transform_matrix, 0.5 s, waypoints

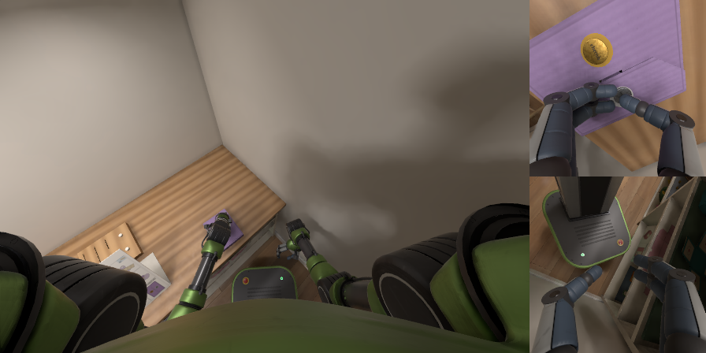R 241 -119 723, -32 47 -82, 27 88 40, 44, tips 0 -31 145, 12 30 147, -12 30 146. L 384 179 852, 13 2 -99, 99 10 14, 3, tips 0 11 128, 12 -9 131, -12 -10 130. Base. Camera 100 -4 1778, 53 -3 -85, -6 -100 0
right matrix: -0.909 0.265 -0.322 0.241 0.088 0.876 0.474 -0.119 0.408 0.402 -0.820 0.723; gripper: 0.044; thumb: 0.000 -0.031 0.145; index: 0.012 0.030 0.147; middle: -0.012 0.030 0.146
left matrix: -0.106 0.985 0.135 0.384 0.994 0.104 0.016 0.179 0.002 0.136 -0.991 0.852; gripper: 0.003; thumb: 0.000 0.011 0.128; index: 0.012 -0.009 0.131; middle: -0.012 -0.010 0.130
base: 0.000 0.000 0.000

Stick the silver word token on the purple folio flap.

right matrix: -0.911 0.258 -0.321 0.242 0.085 0.881 0.465 -0.119 0.403 0.397 -0.825 0.723; gripper: 0.045; index: 0.012 0.030 0.146
left matrix: -0.105 0.992 -0.074 0.378 0.994 0.105 -0.008 0.177 0.000 -0.075 -0.997 0.849; gripper: 0.020; thumb: 0.000 0.022 0.131; index: 0.012 -0.017 0.131; middle: -0.012 -0.017 0.131
base: 0.000 0.000 -0.001
